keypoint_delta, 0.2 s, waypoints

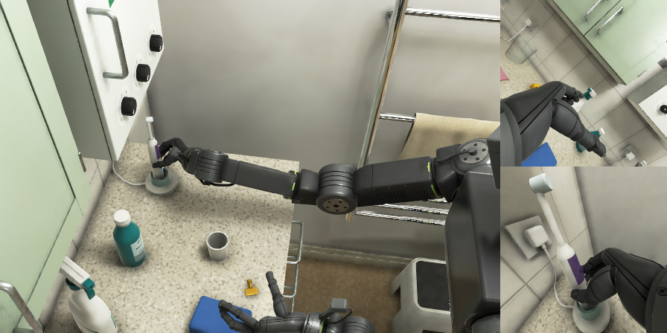R -231 1053 932, -81 58 4, 5 0 100, 22, tips 13 20 105, 18 54 106, 3 53 105, -11 46 102, -23 49 92. L -2 881 469, -57 -4 82, 82 -2 57, 81, tips 13 10 103, 18 -89 104, 3 -89 105, -11 -90 102, -24 -88 86. Camera 1155, 0 76 65, 100 0 0

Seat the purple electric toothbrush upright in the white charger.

R500509500500500515498500486t501516496i499489497m500497499r500499499l500501500 L500500500501500500501500500
